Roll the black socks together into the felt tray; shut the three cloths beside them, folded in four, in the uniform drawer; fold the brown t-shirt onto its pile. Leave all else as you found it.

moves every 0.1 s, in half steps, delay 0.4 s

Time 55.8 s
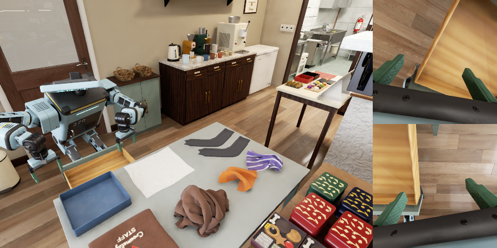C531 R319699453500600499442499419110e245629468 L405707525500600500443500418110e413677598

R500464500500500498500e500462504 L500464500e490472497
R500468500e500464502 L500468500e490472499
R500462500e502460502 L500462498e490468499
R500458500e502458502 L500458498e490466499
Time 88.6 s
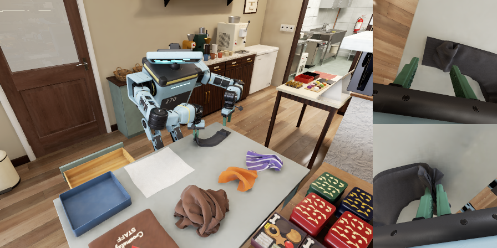C531 R519701542503600500400503502008e464634488 L576691572500600500438500421060e604647644

R516456495500502502500
R514462497500502502500
R512470499500502502500
R510478499
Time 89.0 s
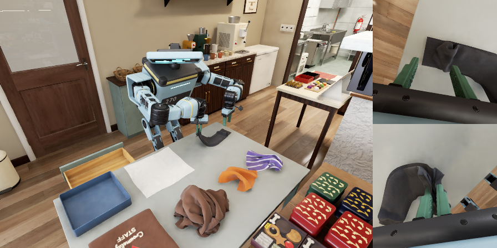C531 R524689541502600500400502505008e467626489 L576691572500600500438500421060e604647644

R506488498
hold
hold
hold
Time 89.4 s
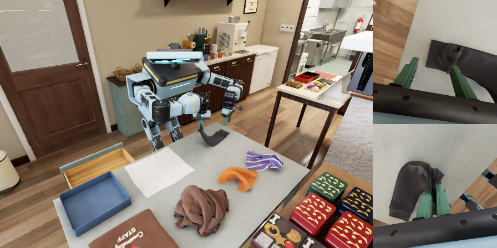C531 R527682540500600500400500507008e469622490 L576691572500600500438500421060e604647644

R506490494500504500500
R515476489500506500500
R523466484500506500500
R530460480500506500500
R532456478500508500500e510472507
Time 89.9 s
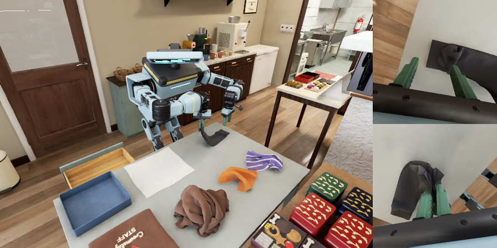C531 R527681540500600500400500508008e469621490 L576691572500600500438500421060e604647644

R534454476500510500500e511472509
R534454474500510500500e509474509
R534454472500510500500
R532460470500510500500
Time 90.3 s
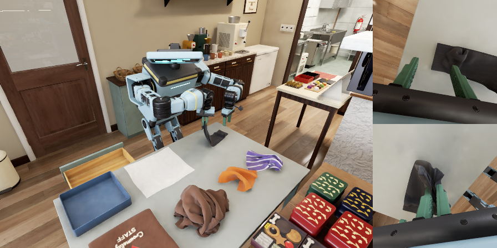C531 R532673536500600500401500512008e470619490 L576691572500600500438500421060e604647644

R530466468500510500500
R529472464498508500500
R527474460498510500500
R526476452500512500500
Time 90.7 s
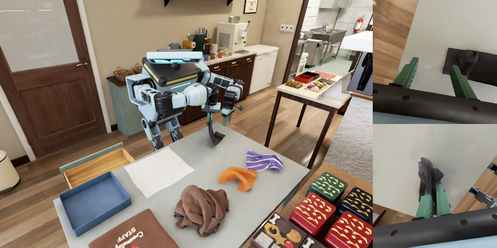C531 R541662529500600500402500521008e473612493 L576691572500600500438500421060e604647644

R524478446500510498500
R524480444500510498500
R522480444500512500500
R518482445498510500500e509484509
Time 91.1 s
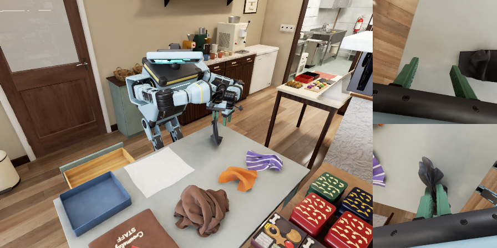C531 R546657522500600500404500527008e474610494 L576691572500600500438500421060e604647644

R516484449498508500500
R513488459500508500500
R510492471500506500500
R507494484
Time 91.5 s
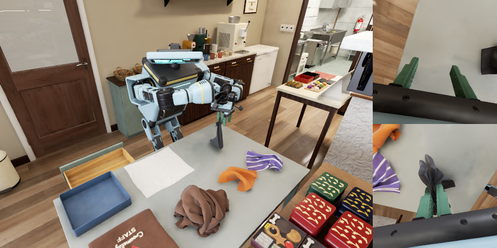C531 R551652508500600500406500535008e476608496 L576691572500600500438500421060e604647644

hold
R500500500
hold
hold
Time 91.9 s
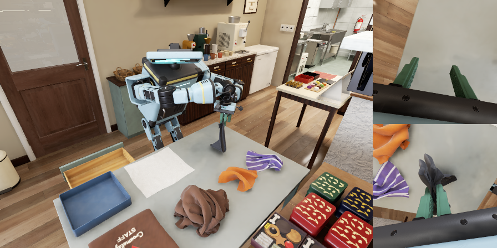C531 R554650501500600500408500539008e477607497 L576692572500600500438500421060e604647644

R500500500500502500500
L498500498500498502500
L492502493498496504500
L485502487493494508500
L478502478491492513500e502498498
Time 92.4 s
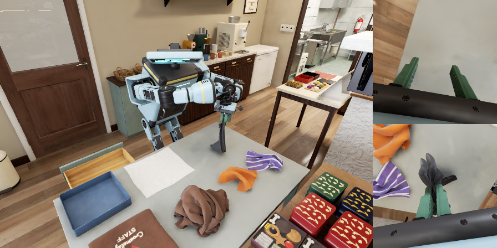C531 R554650501500600500408500539008e478607497 L576691572500600500438500421060e604647644

L468502472489488519500e502494496
L463500465486482523500e500498498
L457498459484478527500e500500498
L451494452483476533500e500500498
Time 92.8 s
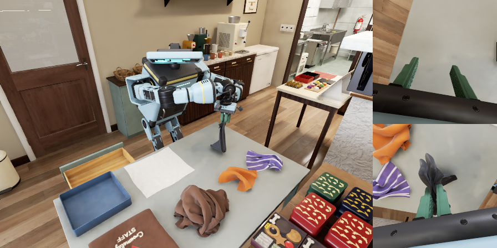C531 R554650501500600500408500539008e478607497 L573692570495600496441494419060e604648643

L448488448481472537500e500498496
L446480444481468541500e500498498
L446474440483466545500e500500496
L453464436484464549500e500498496
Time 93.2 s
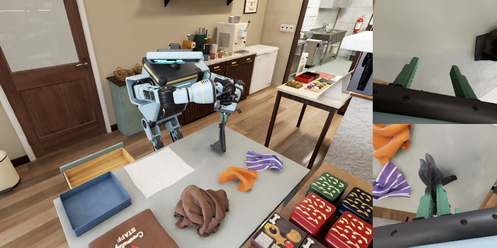C531 R554650501500600500408500539008e478607497 L565692562478596484456476413060e604647642

L459458437486462551500e500500496
L467452435486460553500e500500496
L477448436488458553500e498500494
L487444437490458555500e498500496
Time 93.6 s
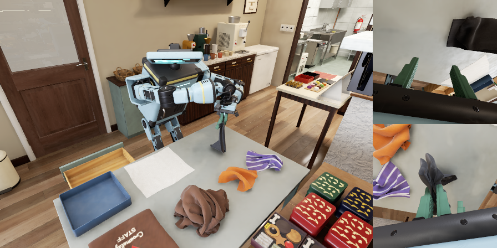C531 R554649501500600500408500539008e478607497 L552686547453580461494454412060e604646641

L497444440490460555500e498502496
L508446444492462554500e500500496
L518448449492464552500e500498496
L524452454492466548500e500500496
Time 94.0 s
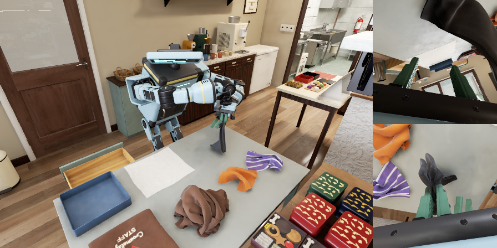C531 R554649501500600500408500539008e478607497 L546674533442553439540453421060e604646640

L527458460495470544500e500500496
L531464466495472540500e500500498
L532468472493476534500e500500500
L528476480496480530500e500500498
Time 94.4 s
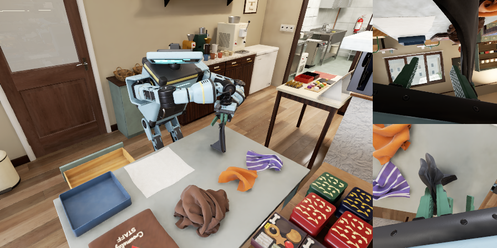C531 R554649501500600500408500539008e478607497 L550663522446527420575472440060e604646638

L525482484496484524500
L519486489497488516500
L513492493497492510500
hold
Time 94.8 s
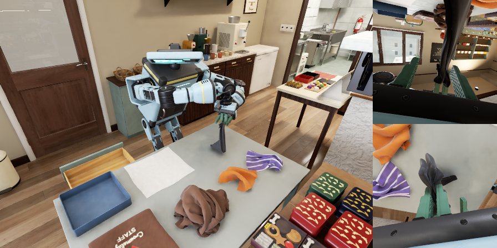C531 R554650501500600500408500539008e478607497 L556656515456510411589493455060e604646638

hold
L500500500500500500500
L500500500
L500500500500500500511
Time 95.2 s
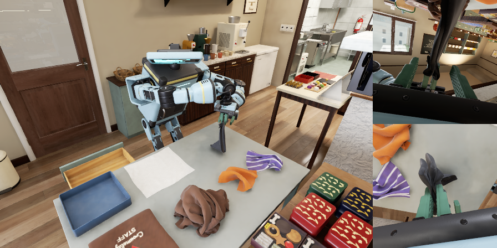C531 R554649501500600500408500539008e478607497 L559654514461505408592500461060e604646638

R502500504
R505500512 L500500500500500500520
R509500519
R510500525
R512500529
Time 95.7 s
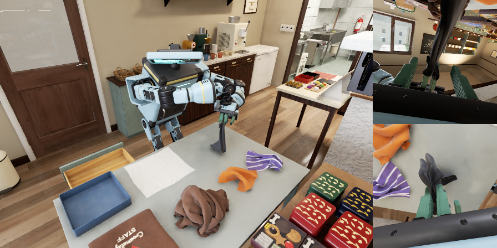C531 R554650501500600500408500539008e478607497 L559654514461505408592501461070e604646638

R512500531
R512500531
R514500531
R514500529
